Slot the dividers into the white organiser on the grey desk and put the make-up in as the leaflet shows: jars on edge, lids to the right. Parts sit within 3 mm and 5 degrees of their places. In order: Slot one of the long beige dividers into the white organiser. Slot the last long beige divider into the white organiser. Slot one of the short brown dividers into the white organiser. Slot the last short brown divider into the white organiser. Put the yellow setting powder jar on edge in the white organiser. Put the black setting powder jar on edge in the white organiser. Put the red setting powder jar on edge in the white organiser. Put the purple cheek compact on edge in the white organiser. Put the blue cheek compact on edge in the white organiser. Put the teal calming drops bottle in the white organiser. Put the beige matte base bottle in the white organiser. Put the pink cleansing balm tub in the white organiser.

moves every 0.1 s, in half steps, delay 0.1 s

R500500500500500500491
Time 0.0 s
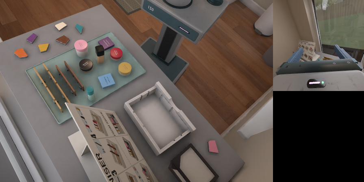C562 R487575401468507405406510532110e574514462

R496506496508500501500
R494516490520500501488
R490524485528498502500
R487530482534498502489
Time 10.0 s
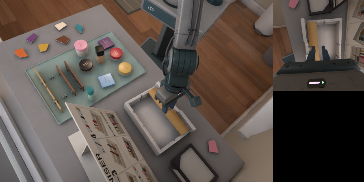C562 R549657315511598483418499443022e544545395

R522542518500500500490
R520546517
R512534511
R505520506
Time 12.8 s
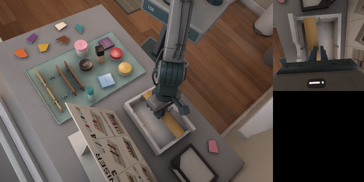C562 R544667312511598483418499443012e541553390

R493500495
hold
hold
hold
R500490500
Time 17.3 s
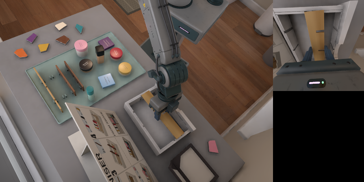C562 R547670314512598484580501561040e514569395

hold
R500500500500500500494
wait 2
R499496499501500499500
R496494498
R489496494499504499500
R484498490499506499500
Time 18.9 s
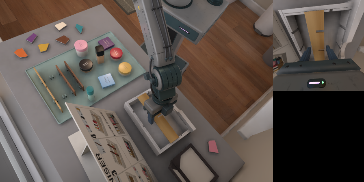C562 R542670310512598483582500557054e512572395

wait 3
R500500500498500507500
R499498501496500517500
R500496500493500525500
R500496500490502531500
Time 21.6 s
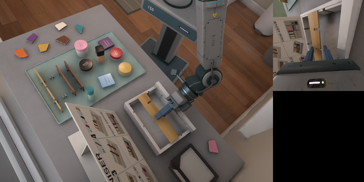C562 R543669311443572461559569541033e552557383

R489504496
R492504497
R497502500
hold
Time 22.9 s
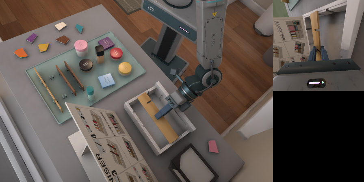C562 R541668311442571460558570541014e552556383

R496486498
R496490498
R495490497
R496484496500500500495
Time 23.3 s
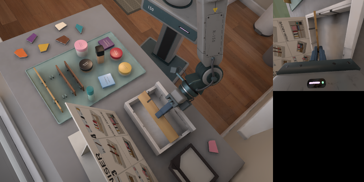C562 R541665310442572460559570541005e552554385

R499478499
R500480500
hold
hold
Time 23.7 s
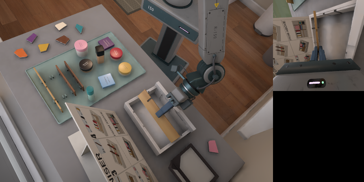C562 R540661310442572460559570541004e552552387

hold
R503498503509500489500
R508496506516500478500
R511496509519500473500
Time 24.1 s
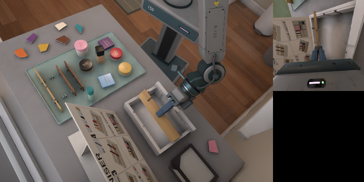C562 R541661310445574462561567542004e551552387

R514496509520500469500
R514496509522500467500
R511498509522500467500e441516512
R512500511522500467500e440526508
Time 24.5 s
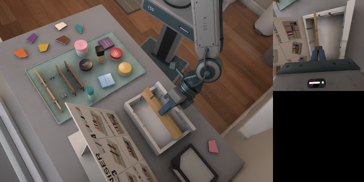C562 R543660312463589475574545551004e542551391

R512500511522500467500e445530504
R514500509520500469500e450534501
R514502509520500472500
R511504509519500476500
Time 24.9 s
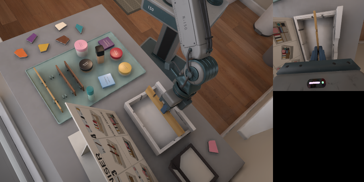C562 R546660314486599490581517556004e530557392

R507502507513500481500
R504500504506500489500
hold
hold
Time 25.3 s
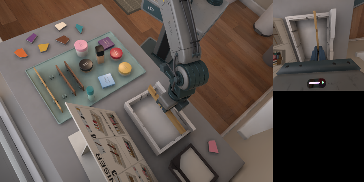C562 R548660316500600500582500557004e525562391

hold
hold
R503504503501500501500
R507506505
R507506502503500503500
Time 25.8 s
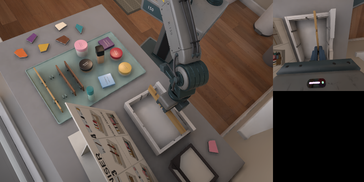C562 R548660316500600501582500557004e525563391

R503504500505500506500
R501506499
R500510500
R499510499
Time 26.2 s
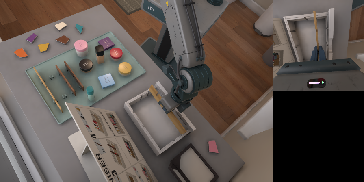C562 R550662316497600503582500557004e527563389

R502508496
R502510496500500500500
R502512496497500497500
R501514499
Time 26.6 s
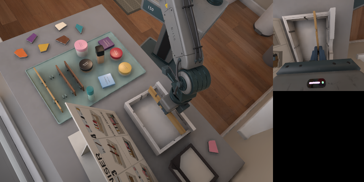C562 R549663316497600503582500557004e527564389

R501518499496500498500
R500502497500500500500
hold
hold
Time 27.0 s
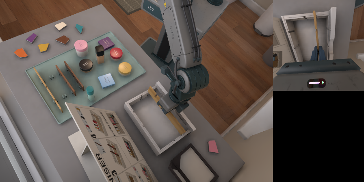C562 R549664316498600502582500557004e526564389

R501500499
hold
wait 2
R501500499499502499500
R501500499495502497500
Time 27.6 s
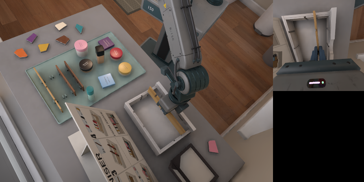C562 R549664316498600502582500557004e526564389

R501504499
R501508499
R500514500
R500516500
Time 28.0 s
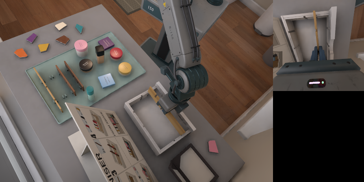C562 R549664316499600501583501556004e526564389

R500514500
R500512500
R499512501
R500514503
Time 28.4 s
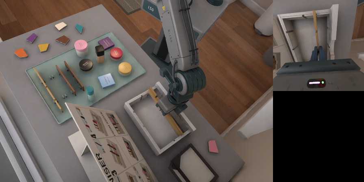C562 R549667316499600500583500556005e526565389

R500514500
R500512500
R500514500
R500518500
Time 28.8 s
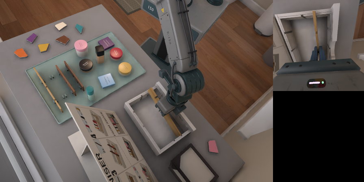C562 R549669316499600500583500556005e526566388

R501524499
R499502499
R499494499
hold
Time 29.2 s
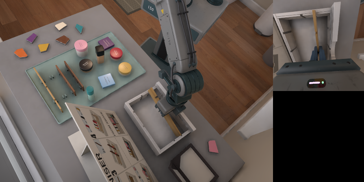C562 R549670316500600500583500556005e526567388

hold
hold
hold
R500496503499500499500
R501492501
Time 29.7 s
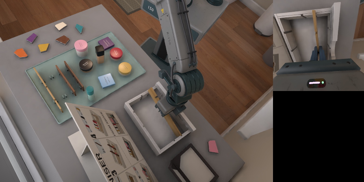C562 R549669316500600500583500556005e526566388

R501490501495500497500
R503488500493500495500
R503488500491500492500
R503488497491500492500
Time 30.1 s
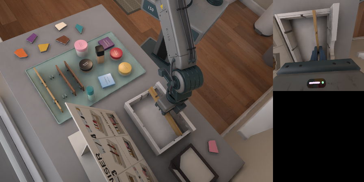C562 R549667316502600497583500556005e524564390

R501488499491500492500
R500490500491498492500
R500494500493498495500
R500496500496500498500
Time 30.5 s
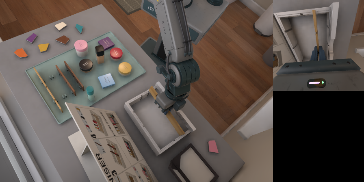C562 R550665315508599490583500556005e521562394

hold
hold
hold
hold
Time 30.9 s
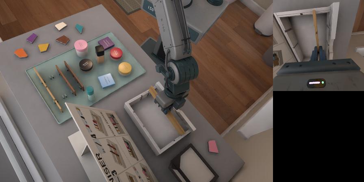C562 R550665315508599488583500556005e521562395

R501500499
R501504499497500500500
R501506499495500497500
R500508503495498497500
R500510503496498496500
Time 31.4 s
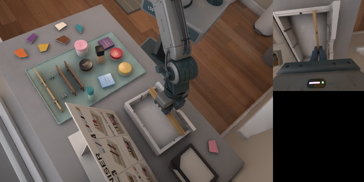C562 R550665315509599486583500556005e520562395

R498512504497500497500
R498512504
R498512504
R498514504
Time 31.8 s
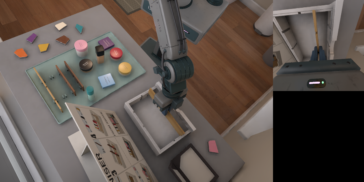C562 R550667315511598483583501556005e519562396

R498514504
R500514503
R500514503
R498514504
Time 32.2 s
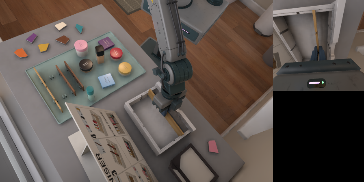C562 R550670315511598483583501556005e519564395

R498512504
R498512504
R498514504
R498514504
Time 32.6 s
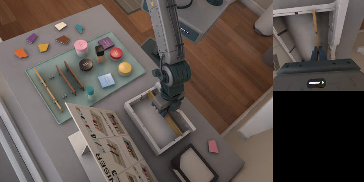C562 R550672315511598483583501556005e519565394

R498514504
R498514504
hold
hold
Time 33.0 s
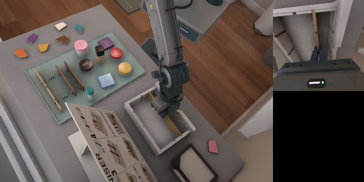C562 R550675315511598483583500556005e519566393

hold
R498504504
R498510504
hold
R498512504
hold
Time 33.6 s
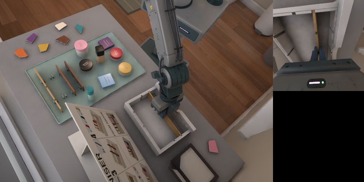C562 R550675315511598483583501556005e519566393

R500500500500500500500
R499500501
hold
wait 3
R500500503500500500514
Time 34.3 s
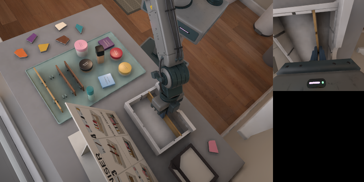C562 R550675315511598483583501556005e519566393

R500500503500500500508
hold
hold
R500500500
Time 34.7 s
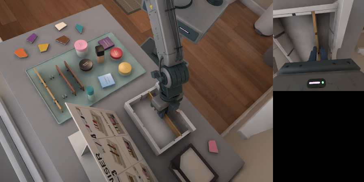C562 R550675315511598483583501556013e519566393

hold
hold
R499470501
R496440501500502500500
R484440503499514499500
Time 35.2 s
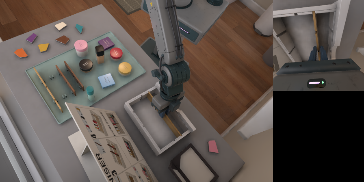C562 R549671315511598483583501556013e519565394

R473458503496526498500
R463470503493532498500
R459472505492534499500
R456472504493536498500
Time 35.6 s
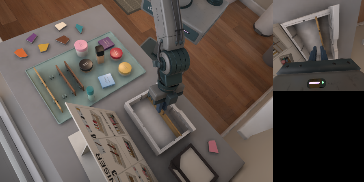C562 R543662316508597477592502539013e520556400

R459474505493536498500
R459474505493536498500
R459472505492536499500
R456474504492536499500e512474519
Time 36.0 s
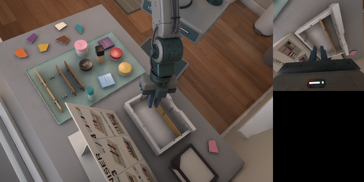C562 R534656317502596471599502512013e522549405

R456474504493536498500
R456474504493536498500
R457476506493536498505
R456480507492536497500
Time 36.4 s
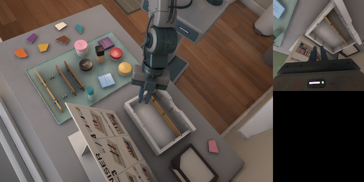C562 R524650318493594466599501484013e525543409

R453486507493536495500
R453492507492534494500
R453496507493534493500
R450498510493536493500
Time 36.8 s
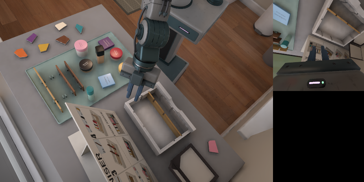C562 R514648320488592463591496459018e528540411

R450498507492536491505
R451500508492534491500
R448500508492534491506
R450498507492536491500
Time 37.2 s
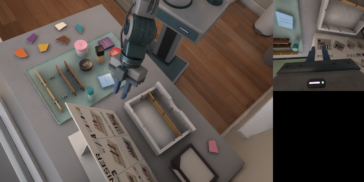C562 R503648321484591462576487436025e527540412

R451500508493536493500
R451500508495534491500
R451500508495534488500
R450500510497536487500
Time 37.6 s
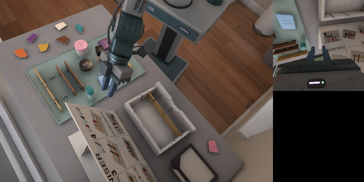C562 R493648323480591463555479419025e527540411

R451500511498534489504
R450500510498534489500
R450500510497534487497e479514503
R450500510497534487500e476514503
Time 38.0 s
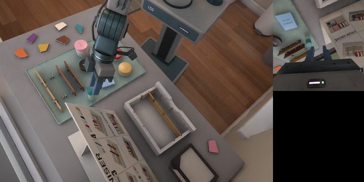C562 R482648325479592467530474408029e523543411

R451500511497536487500e480514499
R451500508495536488500e483516499
R451502508496534490500
R453504510499534487500
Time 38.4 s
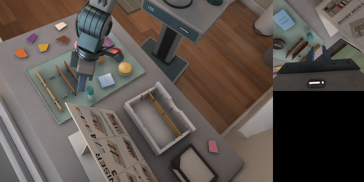C562 R471648327479593470502470405026e519546411

R455504510499534487500
R455510510502534487500
R455512510507532486500
R458514510509532486500
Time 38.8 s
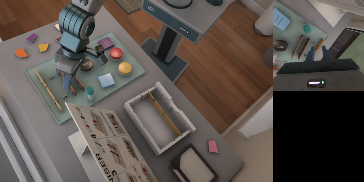C562 R461650329481595477475472407026e515551409

R457516511509534486500
R458516510509534486500
R458516510508532488500
R460516512507532486500
